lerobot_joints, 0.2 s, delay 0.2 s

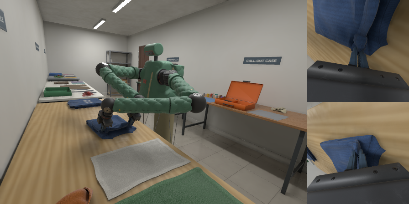R joints 97 -15 -110 87 102 -98 100, 545 302 859, 0 -51 -86, 1 86 -51, 8. L joints 69 61 -77 104 102 -68 36, 752 302 860, 0 -50 -87, 0 87 -50, 5. Torso joints 628. Base. Camera 1086 1147 1264, -65 -72 -24, -75 66 6
{"right_j1.pos": 96.6, "right_j2.pos": -15.3, "right_j3.pos": -110.1, "right_j4.pos": 87.4, "right_j5.pos": 102.4, "right_j6.pos": -98.3, "right_j7.pos": 100.0, "right_grip.pos": 7, "left_j1.pos": 68.9, "left_j2.pos": 61.4, "left_j3.pos": -76.6, "left_j4.pos": 103.6, "left_j5.pos": 102.4, "left_j6.pos": -68.5, "left_j7.pos": 36.2, "left_grip.pos": 5, "t1.pos": 627.7, "forward.pos": 0.0, "left.pos": 0.0, "turn_left.pos": 0.0}

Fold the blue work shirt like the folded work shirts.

{"right_j1.pos": 94.8, "right_j2.pos": -16.4, "right_j3.pos": -111.2, "right_j4.pos": 85.8, "right_j5.pos": 101.0, "right_j6.pos": -97.5, "right_j7.pos": 99.9, "right_grip.pos": 5, "left_j1.pos": 67.0, "left_j2.pos": 61.7, "left_j3.pos": -76.6, "left_j4.pos": 102.8, "left_j5.pos": 101.7, "left_j6.pos": -66.5, "left_j7.pos": 34.8, "left_grip.pos": 0, "t1.pos": 627.8, "forward.pos": 0.1, "left.pos": 0.0, "turn_left.pos": 0.0}
